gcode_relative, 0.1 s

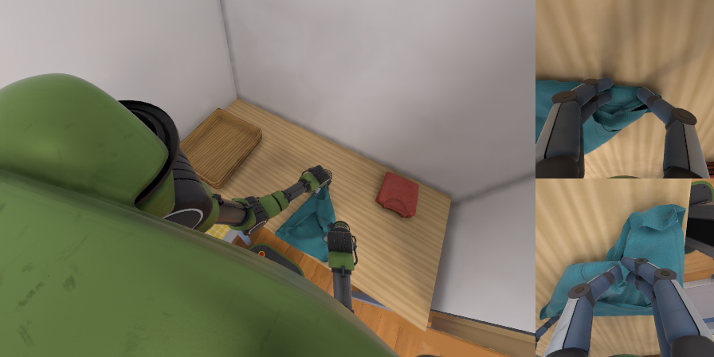R 357 -120 62, 0 5 -100, -99 14 1, 0, tips 0 -9 146, 12 4 147, -12 5 148. L 568 22 21, -1 -5 -100, 98 -21 0, 34, tips 0 26 146, 12 -25 147, -12 -25 147. Base. Camera 85 34 924, 38 25 -89, 55 -84 0

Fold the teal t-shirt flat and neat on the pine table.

T2 G91 G1 X0.0 Y0.0 Z0.0 A0.0 B0.0 C0.0 S34.0
